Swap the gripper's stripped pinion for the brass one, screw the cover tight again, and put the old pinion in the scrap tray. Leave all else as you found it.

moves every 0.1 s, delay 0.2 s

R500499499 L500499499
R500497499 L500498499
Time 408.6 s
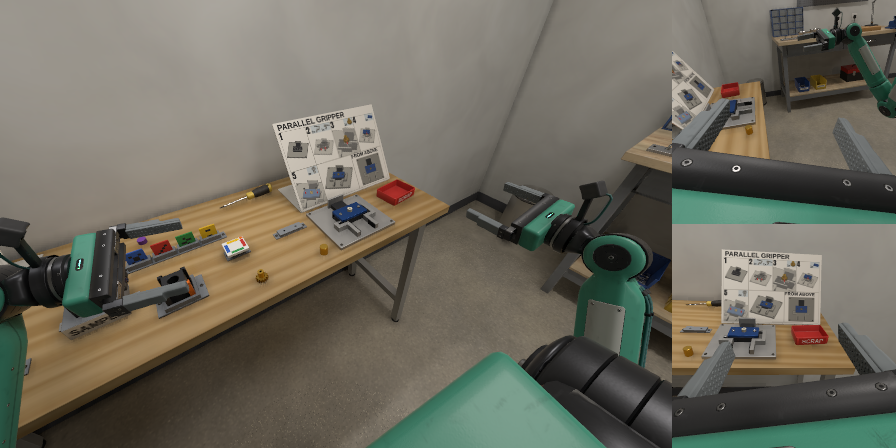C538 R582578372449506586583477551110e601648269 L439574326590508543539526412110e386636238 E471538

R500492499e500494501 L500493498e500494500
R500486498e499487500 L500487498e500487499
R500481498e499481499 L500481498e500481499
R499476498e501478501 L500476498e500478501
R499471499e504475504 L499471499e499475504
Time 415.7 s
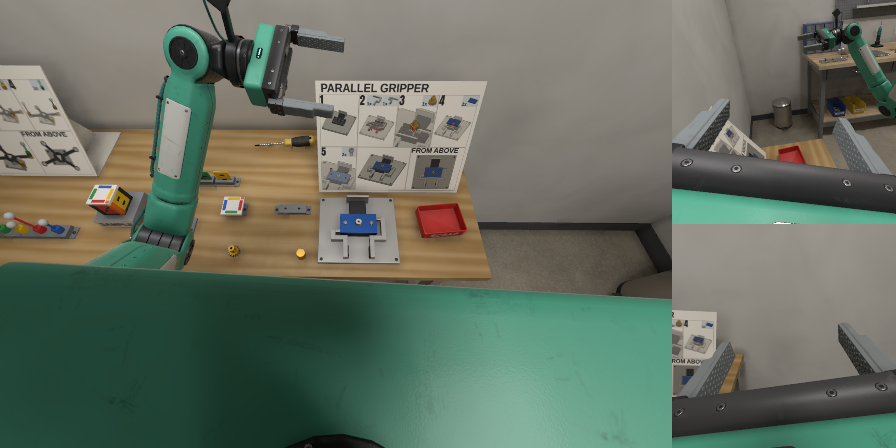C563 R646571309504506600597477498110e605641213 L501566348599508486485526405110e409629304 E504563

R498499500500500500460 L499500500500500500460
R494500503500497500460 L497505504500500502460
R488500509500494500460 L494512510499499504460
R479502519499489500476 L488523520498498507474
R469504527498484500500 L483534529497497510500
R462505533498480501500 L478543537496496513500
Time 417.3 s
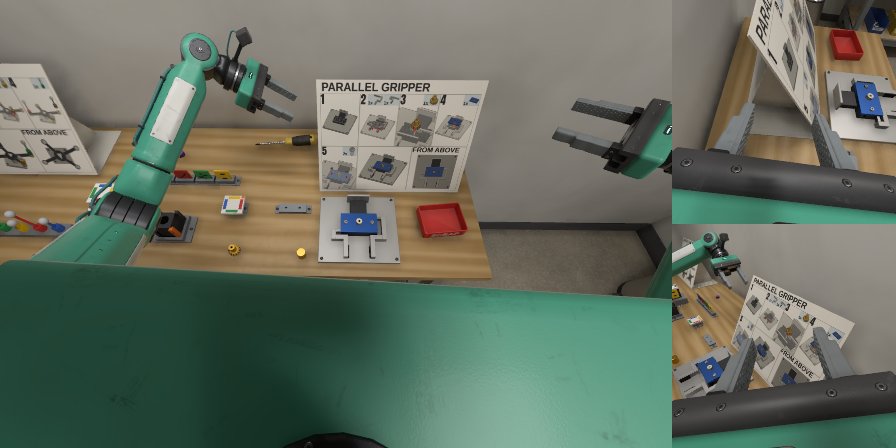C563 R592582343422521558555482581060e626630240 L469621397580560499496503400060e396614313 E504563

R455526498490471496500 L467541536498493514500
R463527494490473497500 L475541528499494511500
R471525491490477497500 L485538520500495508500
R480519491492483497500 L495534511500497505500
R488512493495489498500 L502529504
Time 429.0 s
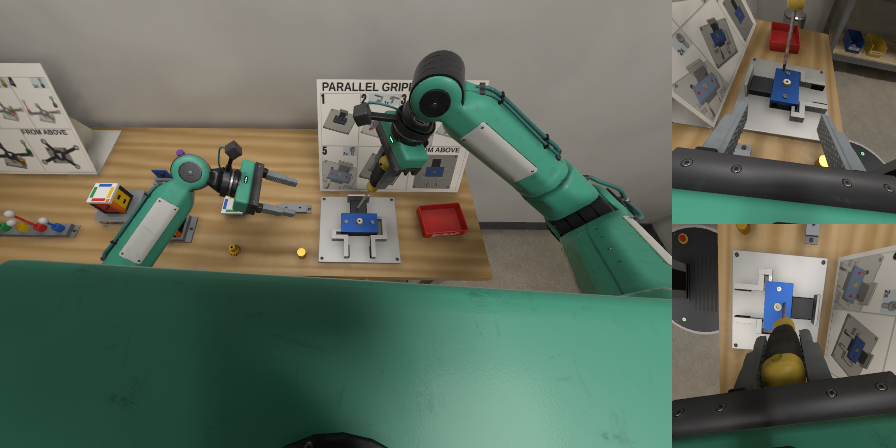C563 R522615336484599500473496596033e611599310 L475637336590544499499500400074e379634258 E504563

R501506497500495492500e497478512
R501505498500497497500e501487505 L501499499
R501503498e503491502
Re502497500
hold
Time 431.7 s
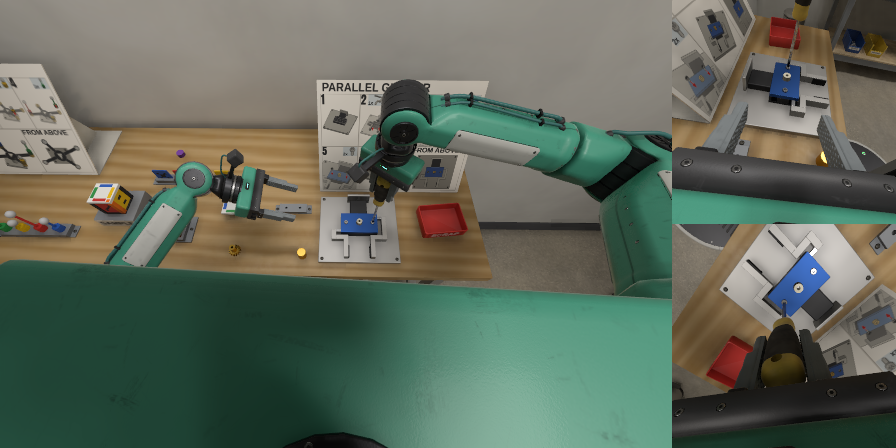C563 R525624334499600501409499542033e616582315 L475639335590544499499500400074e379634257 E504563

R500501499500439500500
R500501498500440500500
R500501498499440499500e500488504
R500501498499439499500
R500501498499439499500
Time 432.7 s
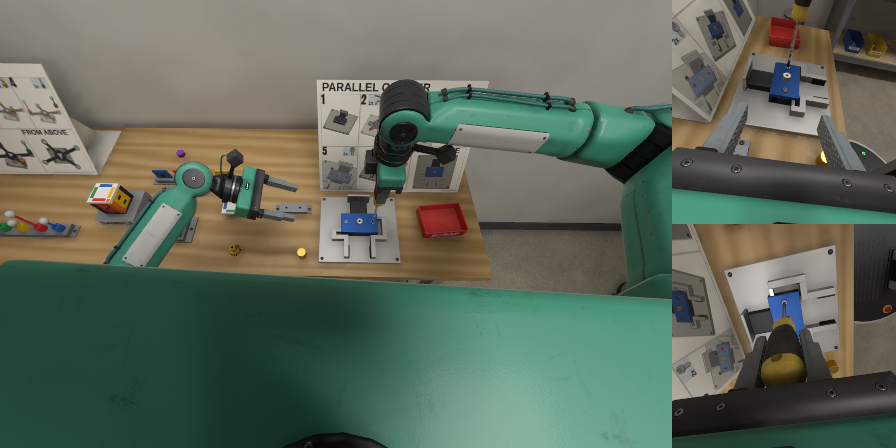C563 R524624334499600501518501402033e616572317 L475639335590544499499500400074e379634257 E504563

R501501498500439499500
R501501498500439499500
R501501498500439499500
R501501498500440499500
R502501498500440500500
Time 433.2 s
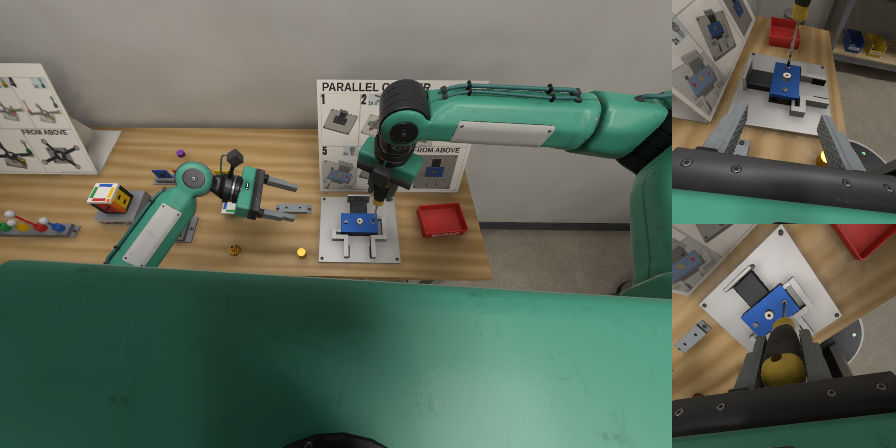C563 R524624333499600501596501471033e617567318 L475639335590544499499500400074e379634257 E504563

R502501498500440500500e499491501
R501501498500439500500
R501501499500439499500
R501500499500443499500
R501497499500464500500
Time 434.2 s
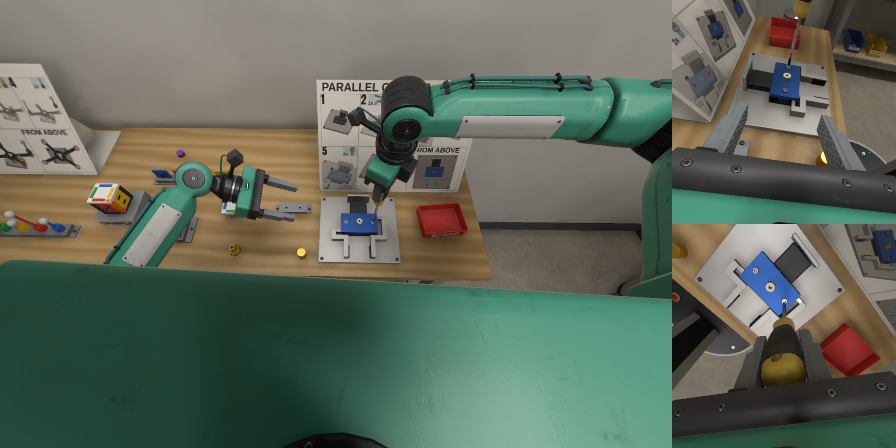C563 R525623333499600500571500570033e617562318 L475639335590544499499500400074e379634257 E504563

R499499499500561500500
R500499500500561500500e499505500
R500499499500561500500
R500499499500562500500
R500499499500562500500e498507500
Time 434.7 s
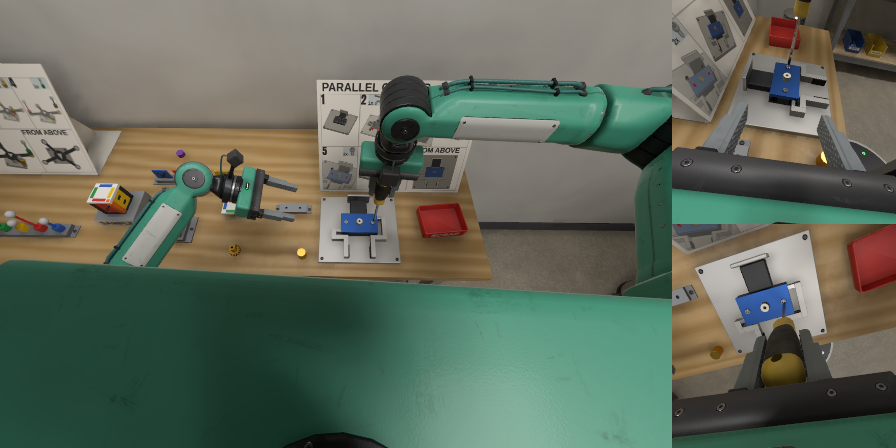C563 R524623333499600500594501467033e617566318 L475639335590544499499500400074e379634257 E504563

R501499500500561500500
R500499500500561500500
R500500499500562500500e500508499
R501500499500562500500
R501499499500561501500
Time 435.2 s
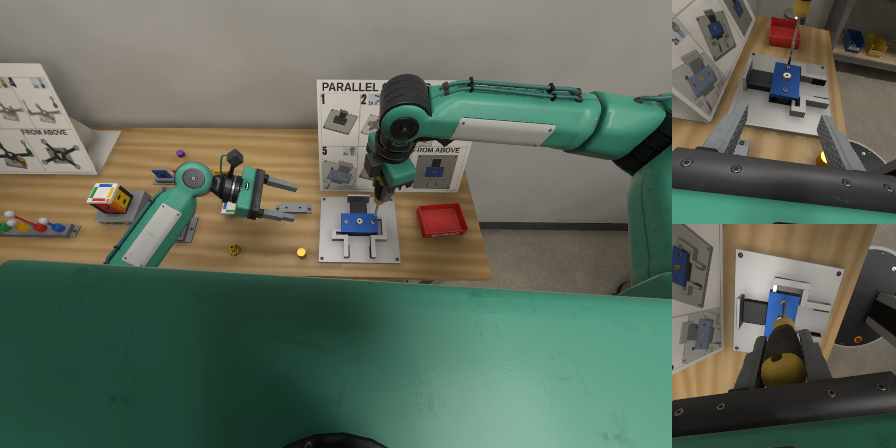C563 R524623333500600500511500401033e616569318 L475639335590544499499500400074e379634257 E504563

R501499500500562501500e501507498
R501499499500561500500
R501499499499562500500
R501499499500562500500
R501499499500561500500e500507498
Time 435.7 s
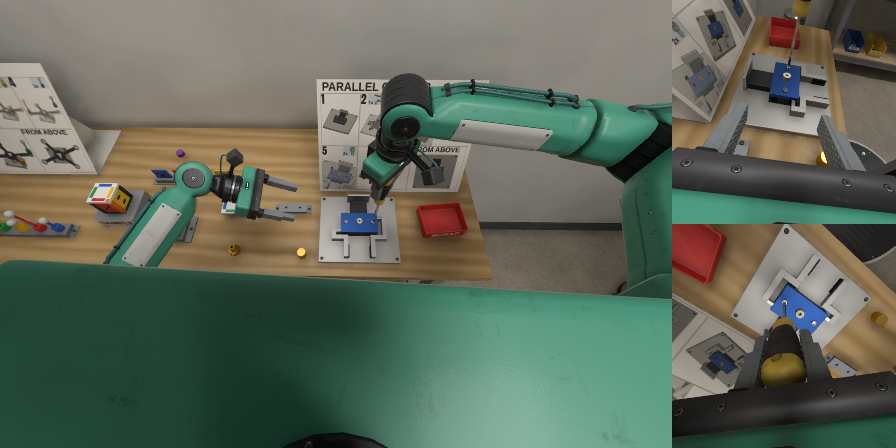C563 R525622333499600500415499447033e616574317 L475639335590544499499500400074e379634257 E504563

R500499498500561501500
R501499498500562501500
R501499498500558500500
R501499499500537500500
hold
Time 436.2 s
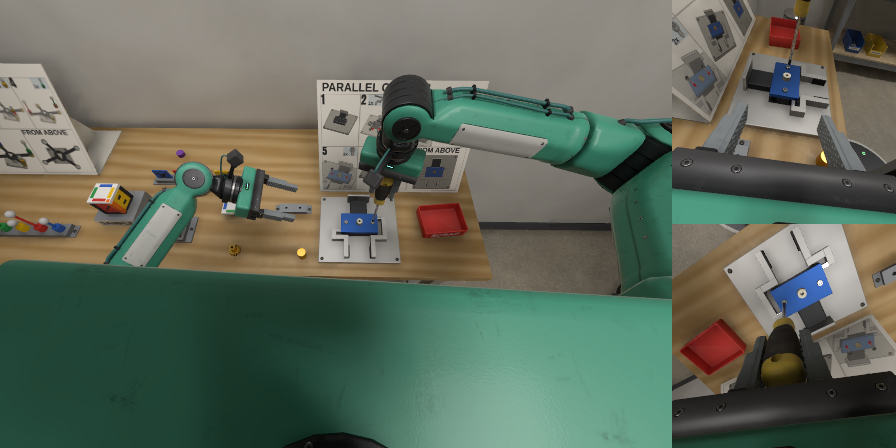C563 R525623333499600500415499552033e616579315 L475639335590544499499500400074e379634257 E504563

hold
R500499498500500500500
hold
R500499499
R500500499e500497501
R501503500
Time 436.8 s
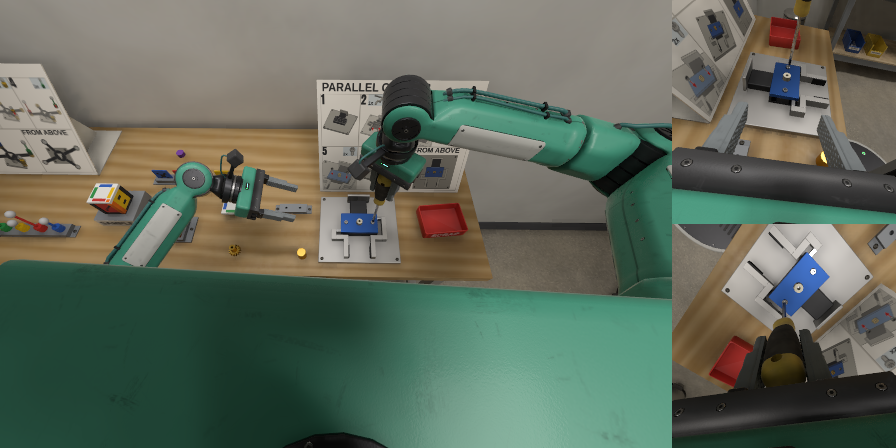C563 R525623333499600500422499562033e616580315 L475639335590544499499500400074e379634257 E504563

R501506500500496500500
R501505500500477500500
R500502499500457500500
R500501499500446500500
R500501499500443500500
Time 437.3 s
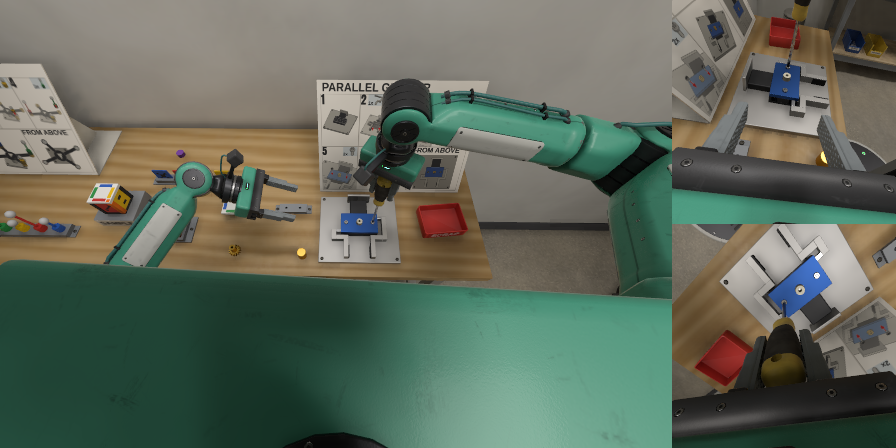C563 R525624334499600500406499535033e616579315 L475639335590544499499500400074e379634257 E504563

R500501499500443500500e500489503
R500501499500443500500
R500501498500443500500
R500501498500443500500
R500501498500443500500
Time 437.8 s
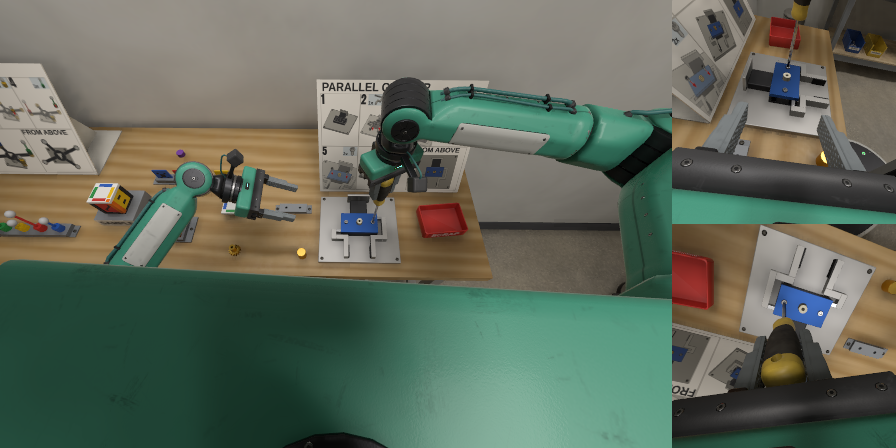C563 R525624334498600500422499438033e617574316 L475639335590544499499500400074e379634257 E504563

R500501498500443500500e500491502
R500501498500442499500
R500501498500443499500
R501501498500443499500
R501501498500443500500
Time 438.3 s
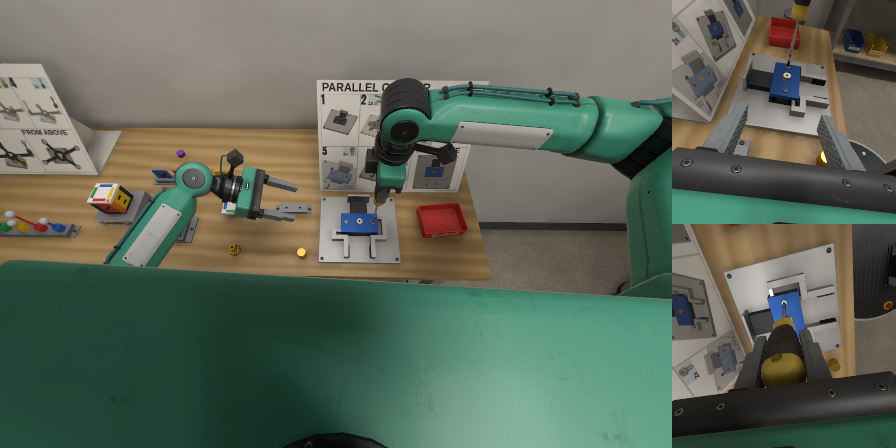C563 R524624334499600500514500401033e617570317 L475639335590544499499500400074e379634257 E504563

R501501498500443500500
R501501498500443500500e499491502
R501501498500443500500
R501501498501443499500
R501501498501442500500
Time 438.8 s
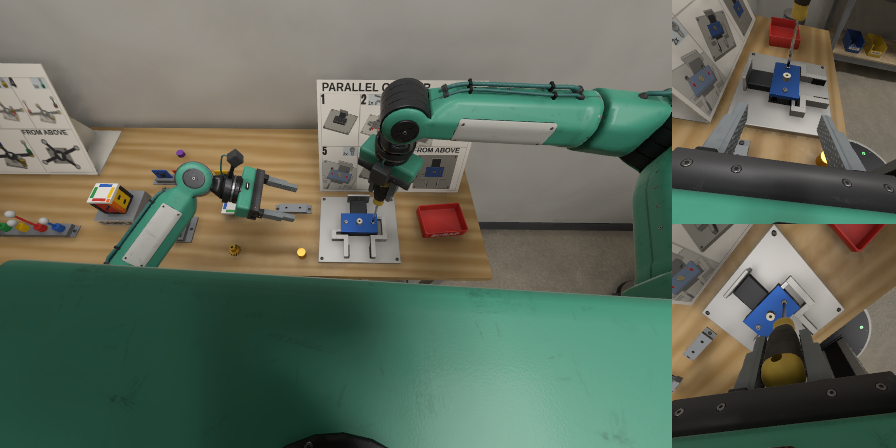C563 R524624334498600500592501460033e617565318 L475639335590544499499500400074e379634257 E504563

R501501498500443500500
R501501499500443500500
R501501499501443500500e499493501
R501501499501443500500
R501500499501447500500
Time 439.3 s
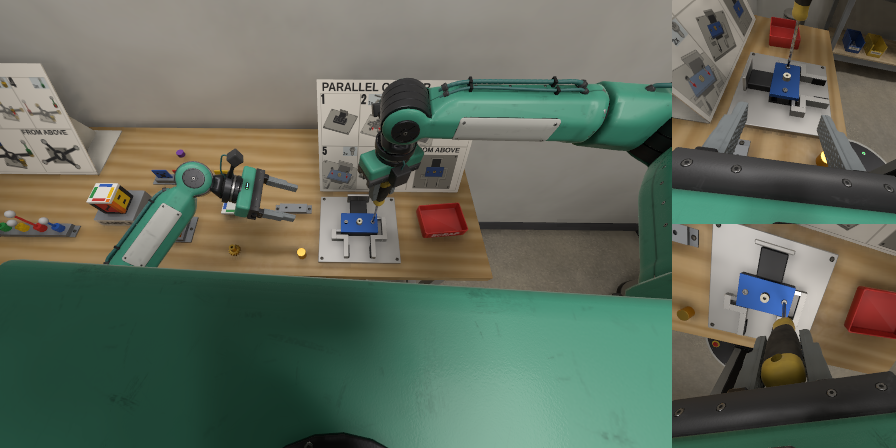C563 R524624333499600500581501559033e617562318 L475639335590544499499500400074e379634257 E504563

R501497499500465500500
R501493499500490500500
R500493499500523500500
R500496498500548500500e500501500
R500499498500559500500e500503500
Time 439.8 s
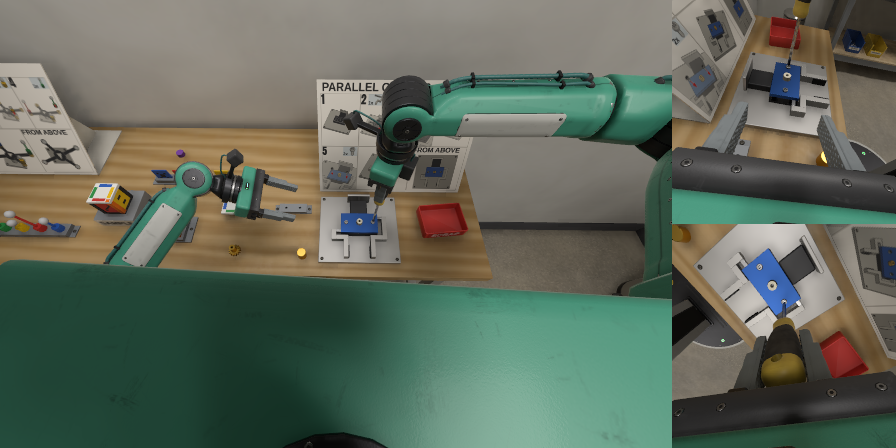C563 R525622333499600500554501584033e617561318 L475639335590544499499500400074e379634257 E504563

R500499499500561500500
R500499499499561500500
R500499500499561500500
R500499500500561500500e499504500
R500500499500562499500
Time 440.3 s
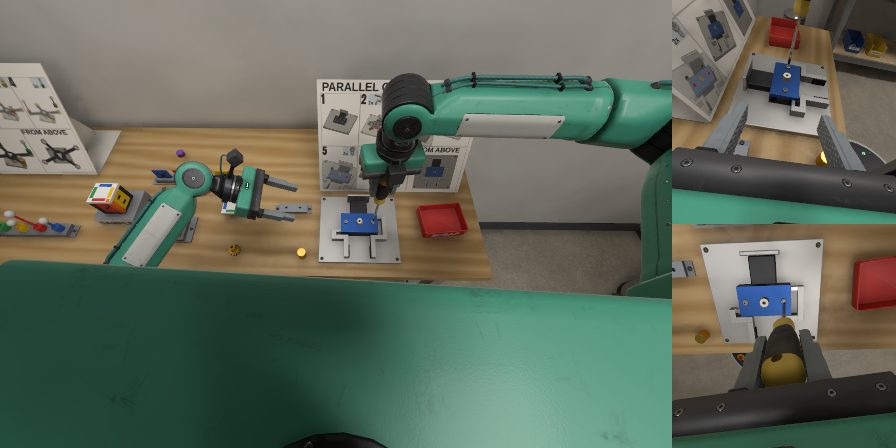C563 R525622333499600500600501490033e617564318 L475639335590544499499500400074e379634257 E504563

R500500499500562500500
R500499499500561500500e501508499
R500498500499562500500
R500499500499561500500e499505500
R501500500500561500500
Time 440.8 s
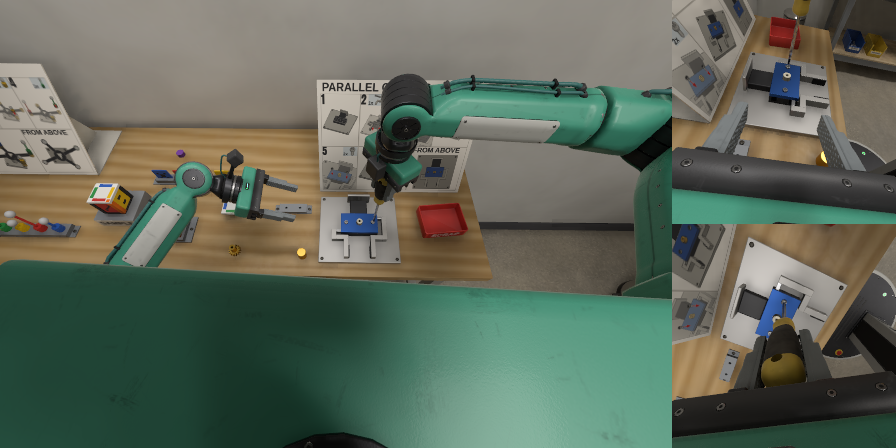C563 R524622334499600500534500406033e617567318 L475639335590544499499500400074e379634257 E504563

R501499499500561500500
R501499499500562500500e502508498
R501499499500562500500
R501499499499562500500e500505499
R501499499499562501500
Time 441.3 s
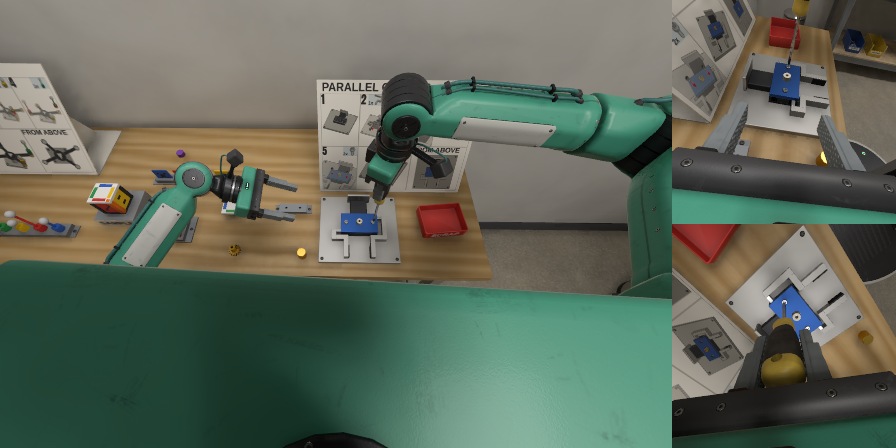C563 R525622334499600500430499428033e617571317 L475639335590544499499500400074e379634257 E504563

R501499499500562500500
R501500498500561500500
R500499498500561500500
R500499498500557500500e499507499
R500499498500537500500
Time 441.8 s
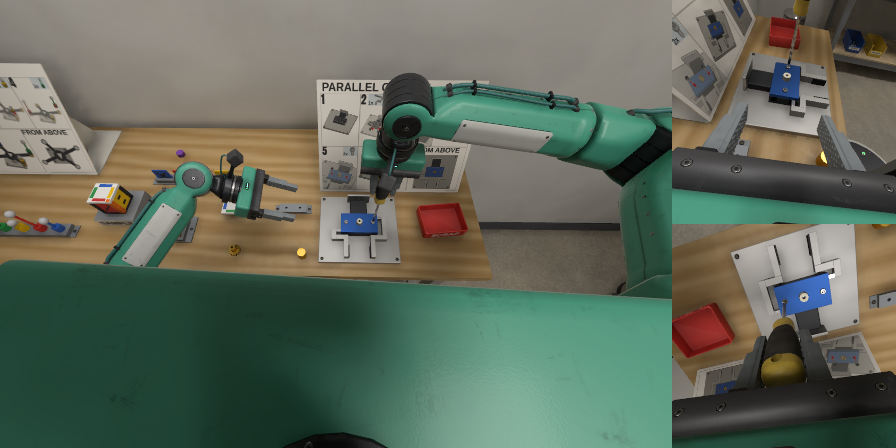C563 R525622334499600500405499532033e617575316 L475639335590544499499500400074e379634257 E504563

R501499499
R501499499500503500500
hold
R500499499
hold
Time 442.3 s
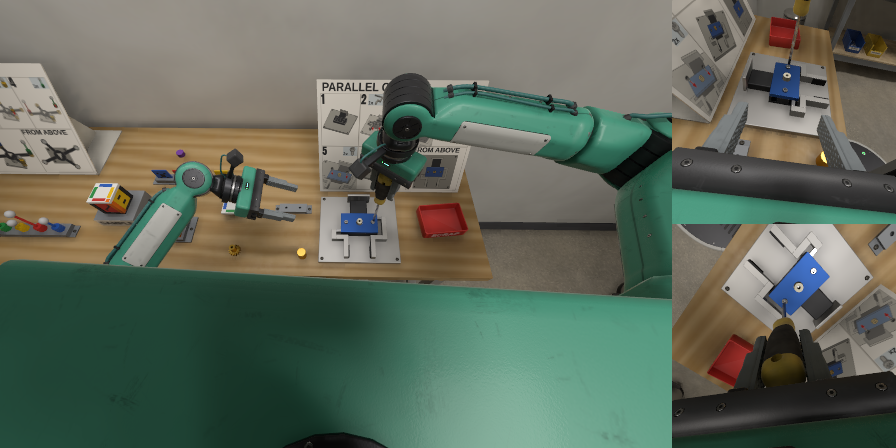C563 R525622333499600500421499561033e617576316 L475639335590544499499500400074e379634257 E504563

R500502499
R500505499500496501500
R500504499500477501500
R501501499501457500500
R500500499501446500500
R500499499500444500500e499488503
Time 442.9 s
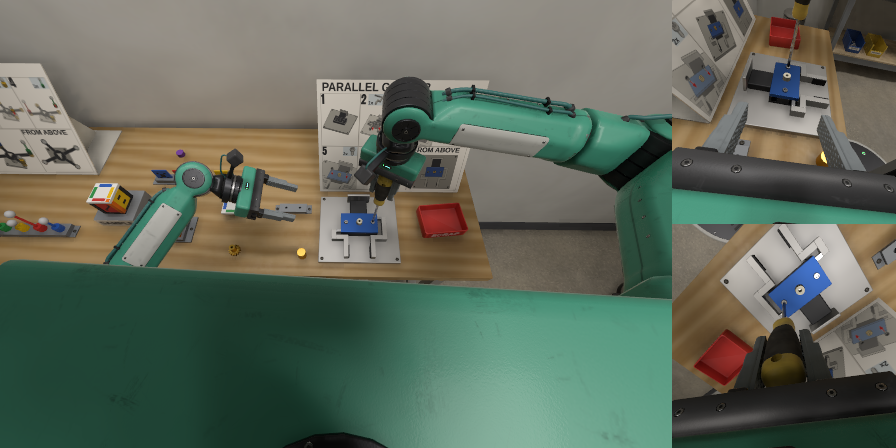C563 R525624334498600500406498533033e617576316 L475639335590544499499500400074e379634257 E504563

R500499499500443500500
R500499499500443500500
R499499499500444500500
R499499498500444500500
R500499498500444500500
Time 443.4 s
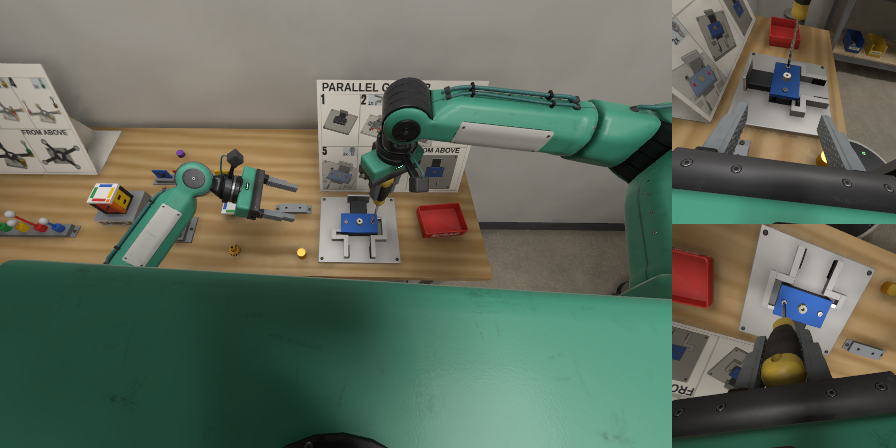C563 R525624334498600500423499436033e617571317 L475639335590544499499500400074e379634257 E504563

R500499498500443500500e500491502
R500499498500443500500
R500499498500443500500
R500499498500444500500
R500499498500444500500
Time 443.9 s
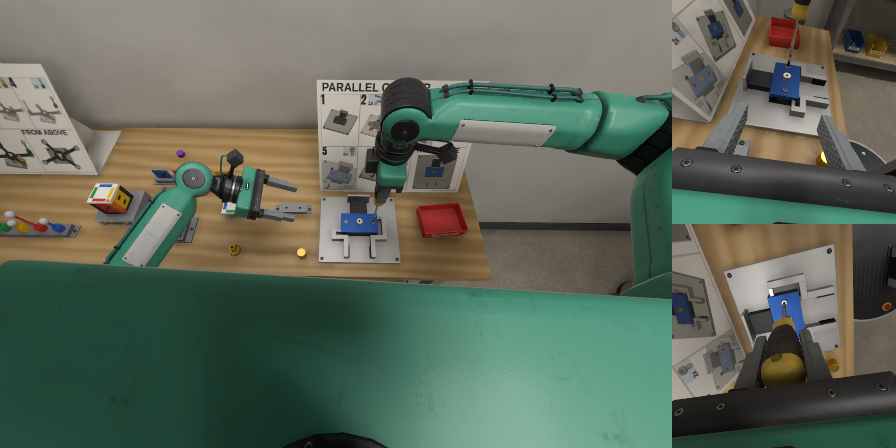C563 R524624334498600500515500401033e617568317 L475639335590544499499500400074e379634257 E504563

R501499498500444500500e499490502
R501499498500443500500
R501499498500443500500
R501499498501443500500
R501499498500444500500
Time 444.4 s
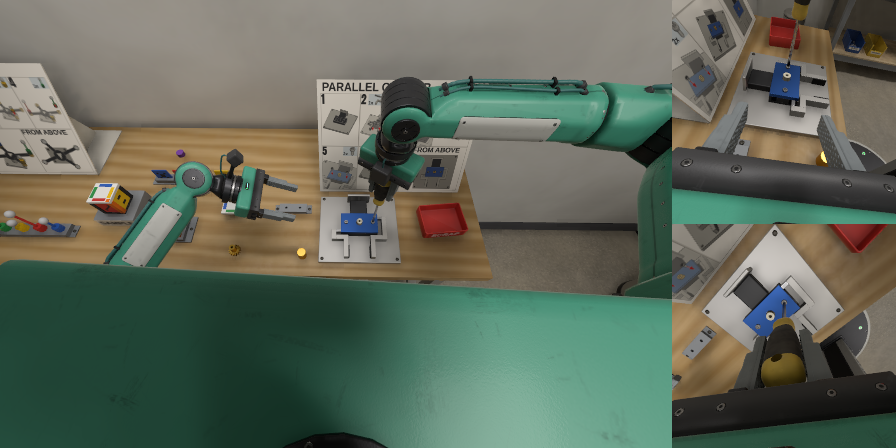C563 R524624333498600500592501462033e617564318 L475639335590544499499500400074e379634257 E504563

R501499498500444500500
R501499498500444500500e500492501
R501499498500443500500
R501499499500443500500
R501498499500447500500
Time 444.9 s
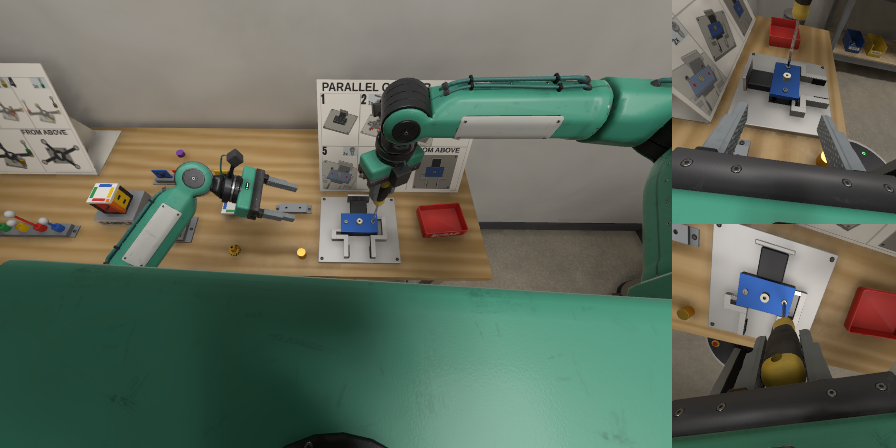C563 R525624333498600500580501560033e617560318 L475639335590544499499500400074e379634257 E504563

R501495499500466500500
R501492498500491500500
R500493499500523500500
R500497499500548500500e500500500
R500499499500559500500
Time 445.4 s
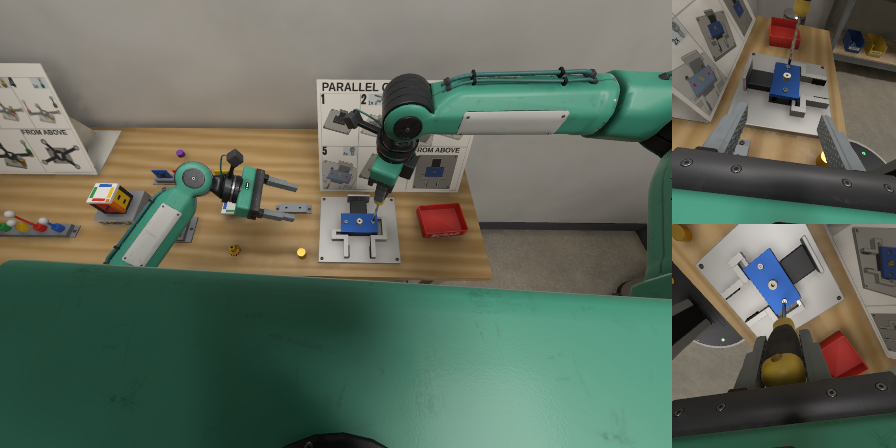C563 R525622333499600500554501584033e617559318 L475639335590544499499500400074e379634257 E504563

R500499499500561500500
R500499499500561500500
R500499500500561500500e497503501
R500499499499561500500
R499499499499561500500
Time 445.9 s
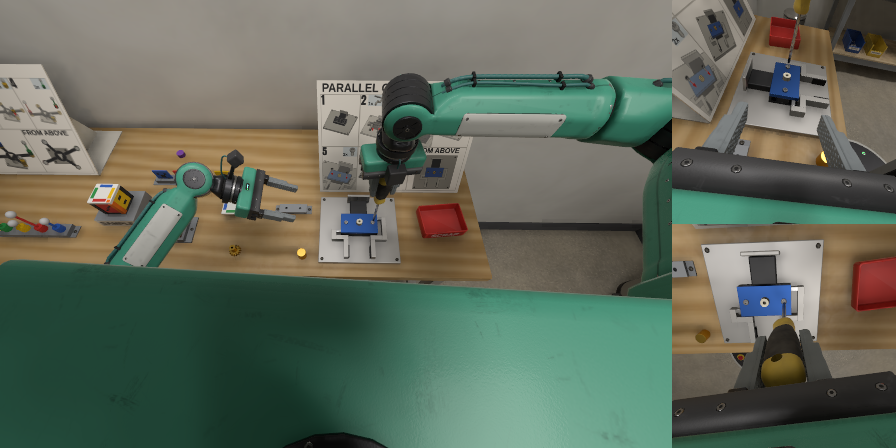C563 R524622333499600500600501490033e617561318 L475639335590544499499500400074e379634257 E504563

R500499499499562500500
R500499500500562500500e499505500
R501499500500562499500
R501499499499561500500
R500499499499561500500e501506499
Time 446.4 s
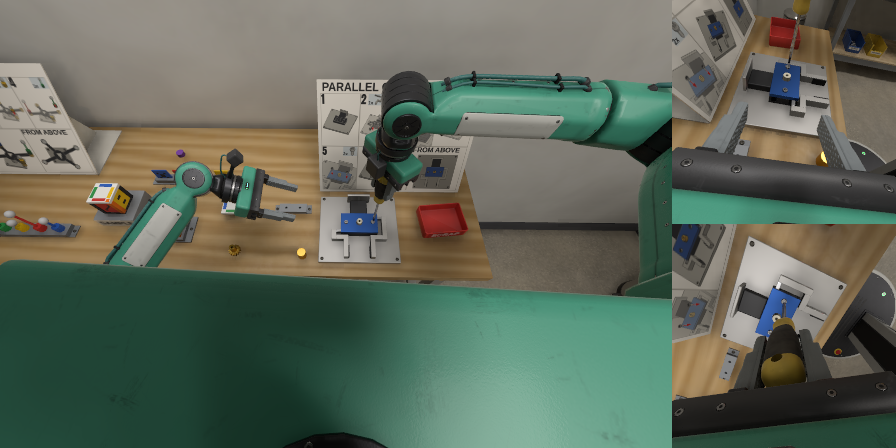C563 R524621334499600500535500406033e617564318 L475639335590544499499500400074e379634257 E504563

R501499500500562500500
R501499500500562500500
R501500499500561500500e500506499
R501499498499561500500
R501499499499562500500
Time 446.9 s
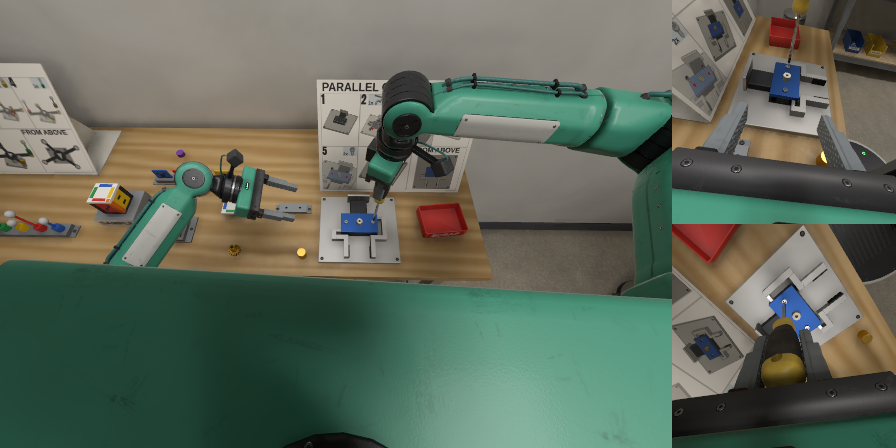C563 R525622334499600500431499428033e617568317 L475639335590544499499500400074e379634257 E504563

R501499499500562500500
R501499499500562500500e501507498
R500499498500562500500
R500499498500557500500
R500499498500537500500e501505499
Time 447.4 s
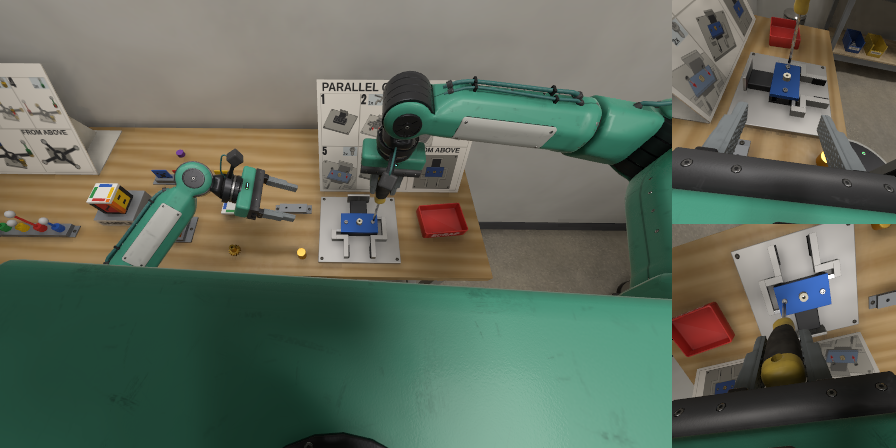C563 R525622334499600500405499531033e617572317 L475639335590544499499500400074e379634257 E504563

hold
hold
R501499499500500500500
R501500499
R500503499
R500507499500496500500
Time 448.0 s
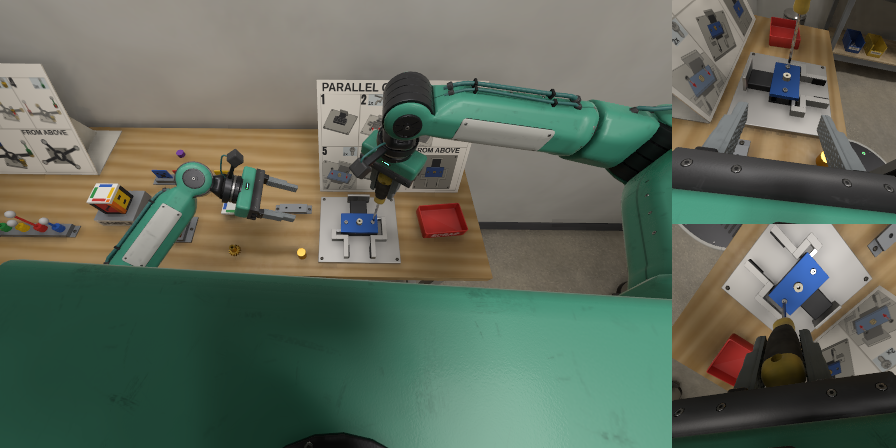C563 R525622334499600500420499560033e617573316 L475639335590544499499500400074e379634257 E504563

R500505500500475500500
R500501500500453501500
R500500500500441500500e501491502
R500500499501439500500
R500499499501439500500
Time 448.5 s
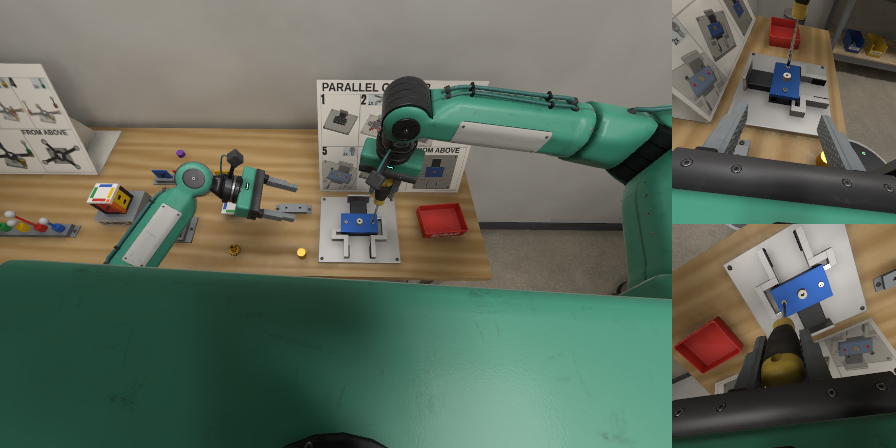C563 R525624334498600500400498508033e617572317 L475639335590544499499500400074e379634257 E504563

R500499499501438500500
R500499499500438500500e500492502
R500499499500439500500
R500499498501439500500
R500499498501439500500e499491502
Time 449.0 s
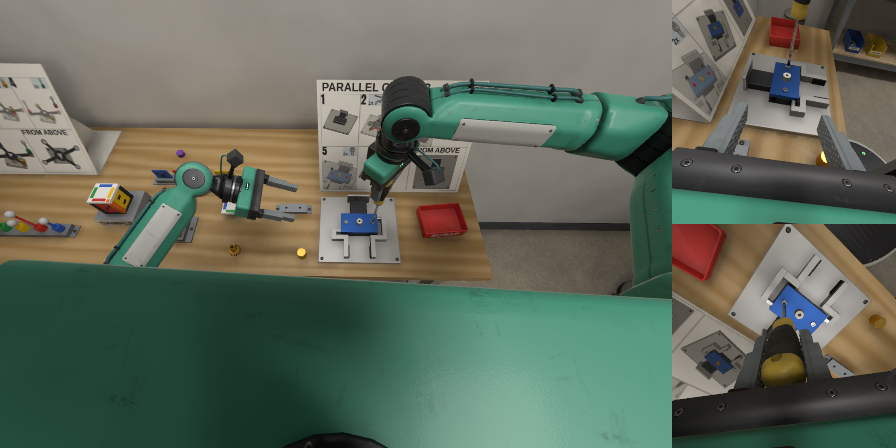C563 R524624334498600499450499414033e617568317 L475639335590544499499500400074e379634257 E504563

R500499498500438500500
R500499498500438500500
R500499498500438500500
R501499498500439500500e498492502
R501499498501439500500
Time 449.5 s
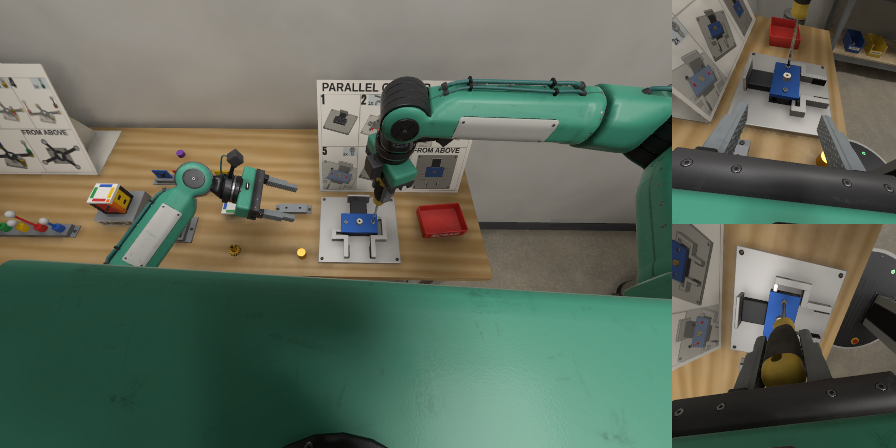C563 R524624334499600500556500417033e617564318 L475639335590544499499500400074e379634257 E504563

R501499498501438500500
R501499498500439500500
R501499499500438500500
R501499499500438500500e500492501
R501499498501438500500
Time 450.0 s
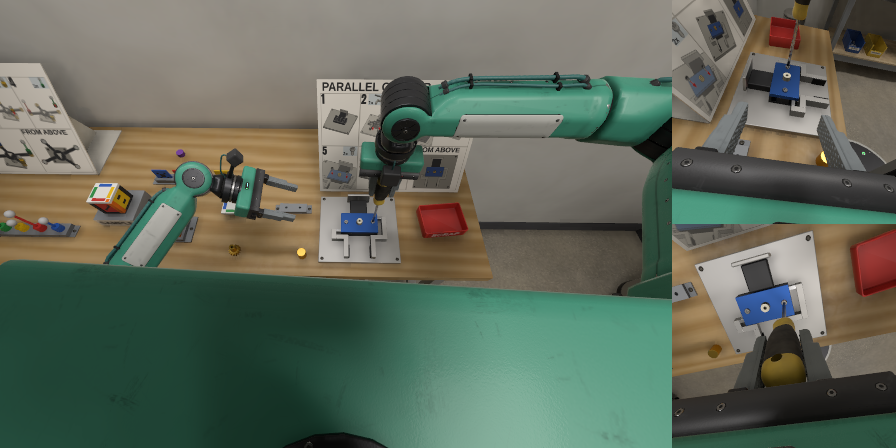C563 R524623333499600500599501514033e617561318 L475639335590544499499500400074e379634257 E504563

R501499498501439500500
R501498499500443500500
R501495499500464500500
R501492499500489500500
R501493499500522500500e500497500
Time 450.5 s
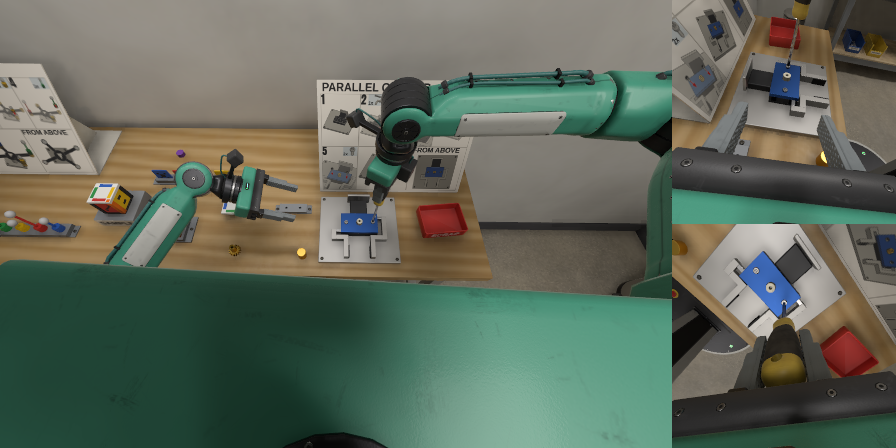C563 R525623333499600500543501590033e617558318 L475639335590544499499500400074e379634257 E504563

R500496499500548500500
R500499499500559500500
R500499499499561500500e500502500
R500499499499561500500
R499499499500561499500
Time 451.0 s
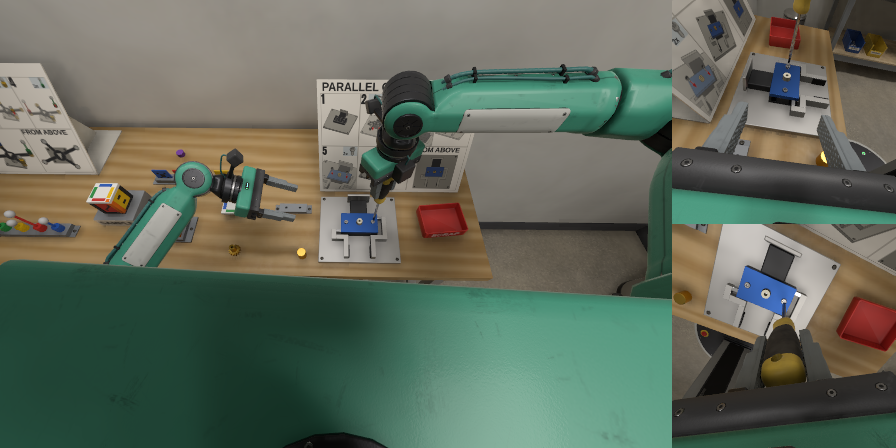C563 R525621333498600500594502534033e617558318 L475639335590544499499500400074e379634257 E504563

R499500499500561499500
R500499500500561500500e499504500
R501499500500562500500
R501499500499562500500
R500499499499561500500
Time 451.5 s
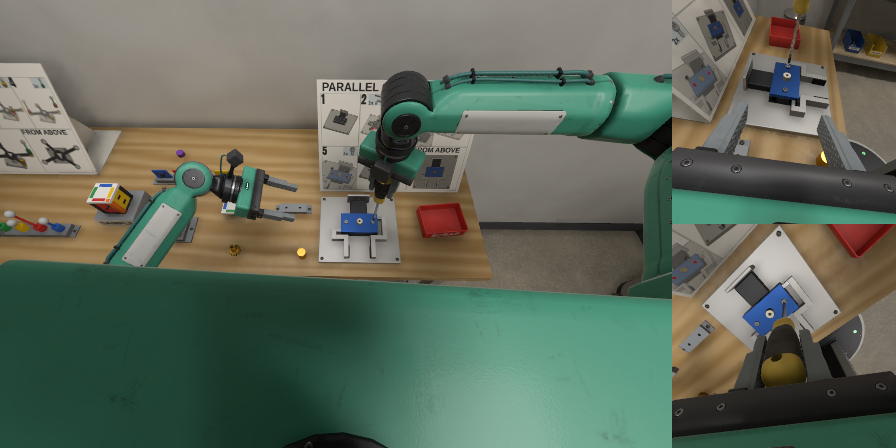C563 R524621334499600500572501431033e617561318 L475639335590544499499500400074e379634257 E504563

R500499499500561500500e499504500
R501499499500562500500
R501499499499562500500
R501499499499562500500e500506499
R501499500499561500500
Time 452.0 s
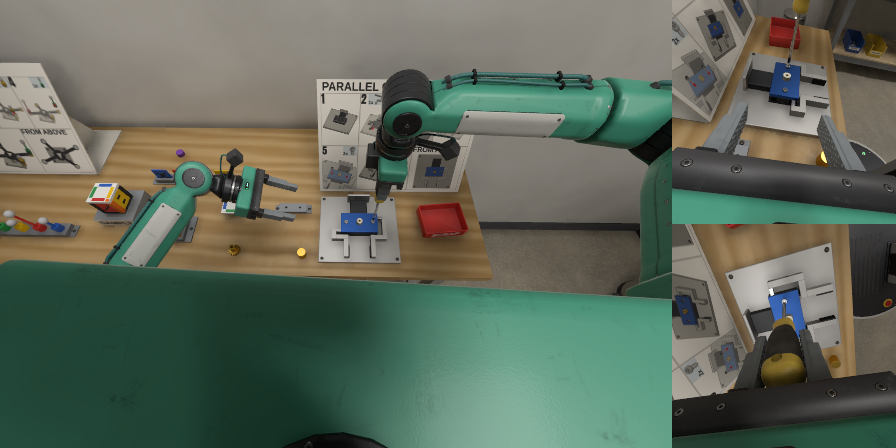C563 R525621334498600500469499405033e617564318 L475638335590544499499500400074e379634257 E504563

R501499499499562500500
R501500499500562500500e500505499
R501499499500562500500
R501499498500561500500
R501499498499561500500e499507499
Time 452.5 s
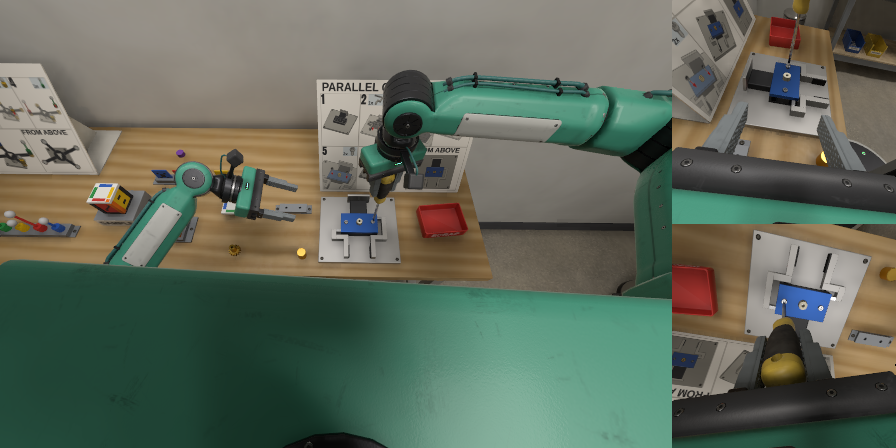C563 R525622334498600500401498487033e617567317 L475639335590544499499500400074e379634257 E504563

R500499498499557500500
R500499499500537500500
hold
R500499499500502500500
hold
